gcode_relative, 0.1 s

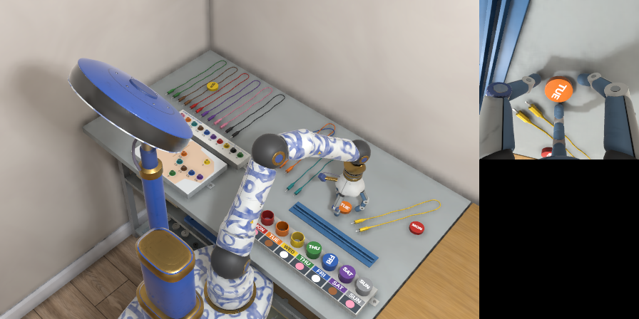R 514 -90 15, -1 0 -100, 100 -1 -1, 66, tips 0 -41 147, 36 21 147, -36 20 147. Base. Camera -616 -625 1487, 52 46 -73, 68 -74 2

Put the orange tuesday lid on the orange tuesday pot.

G91 G1 X0.0 Y0.0 Z0.0 A0.0 B0.0 C0.0 S57.1
M100 (thumb) 0.0 -2.9 2.0
M100 (index) 4.6 2.1 2.0
M100 (middle) -4.8 3.2 1.8
